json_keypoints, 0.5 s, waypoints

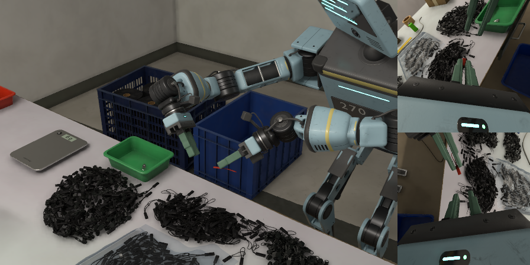R 683 -278 129, 13 69 -71, 85 28 44, 21. L 653 -188 113, 66 -54 -52, -75 -45 -49, 7. Camera 1502 514 865, -63 -59 -51, -68 73 -1
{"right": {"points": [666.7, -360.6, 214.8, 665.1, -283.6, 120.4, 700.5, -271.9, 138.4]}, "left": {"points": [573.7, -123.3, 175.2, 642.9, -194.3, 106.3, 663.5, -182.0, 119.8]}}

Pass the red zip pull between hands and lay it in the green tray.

{"right": {"points": [666.8, -313.3, 198.0, 655.5, -234.9, 105.5, 686.3, -216.8, 126.3]}, "left": {"points": [573.7, -123.2, 175.2, 644.0, -193.6, 107.0, 662.5, -182.6, 119.1]}}
